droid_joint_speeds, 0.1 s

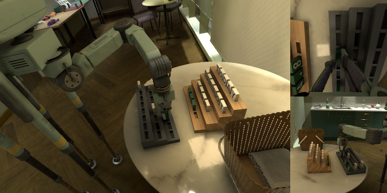R joints -48 99 92 124 83 84 12, 614 -96 808, 0 0 -100, -100 -5 0, 11. Torso joints 618. Base. Camera 596 -577 1346, -9 75 -65, 98 -6 -19

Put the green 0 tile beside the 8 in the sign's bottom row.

[-0.03, 0.14, -0.24, -0.01, -0.25, 0.12, 0.03, 1.00, 0.001, 0.000, 0.000, 0.00]
